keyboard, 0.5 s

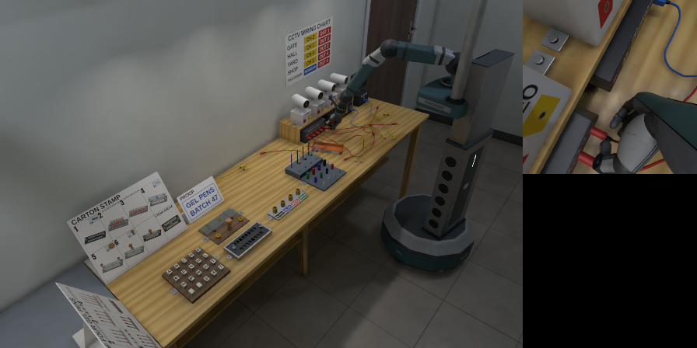R 334 1208 2090, -72 65 -24, 50 73 48, 13, tips 17 27 106, 17 67 107, 7 43 73. Base. Camera 1243, -4 59 81, 100 6 0

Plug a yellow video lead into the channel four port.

> d93 r27 w10 i7 q13 x1 middle 0 0 1
